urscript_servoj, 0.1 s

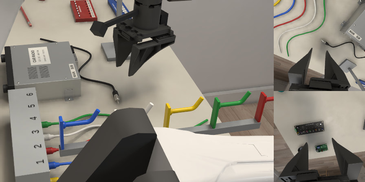R joints 0 27 72 83 89 0, 398 -297 917, -4 1 -100, 0 100 1, 75. L joints -5 25 78 79 89 16, 392 311 902, -4 -2 -100, -36 93 0, 43. Camera 161 -499 1415, 25 79 -56, 96 -27 6
servoj([0.0048, 0.4773, 1.2554, 1.4538, 1.5616, 0.0046]) # right
rq_move(0) # right
servoj([-0.0795, 0.4424, 1.3673, 1.3779, 1.5534, 0.2854]) # left
rq_move(110) # left

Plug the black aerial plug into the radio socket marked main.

servoj([-0.1599, 0.4020, 1.4685, 1.3111, 1.5459, 0.5381]) # left
rq_move(141) # left
